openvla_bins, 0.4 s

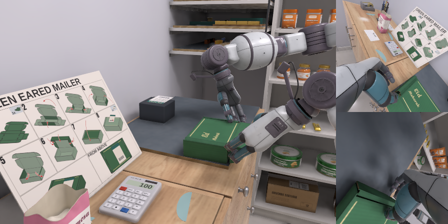R 244 36 1033, 9 85 -52, 58 37 73, 51, tips 22 22 154, 30 94 155, 6 94 154. L 191 80 766, -27 31 91, 69 -60 41, 32, tips 21 -32 153, 30 -84 155, 5 -84 154. Base. Camera 422, 1 -95 -31

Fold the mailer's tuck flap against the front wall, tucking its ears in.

128 128 128 128 128 128 105 127 128 128 128 128 128 128 128 128 128 128 144 128 127 127 68 128 128 128 128 128 128 128 128 128 128 128 128
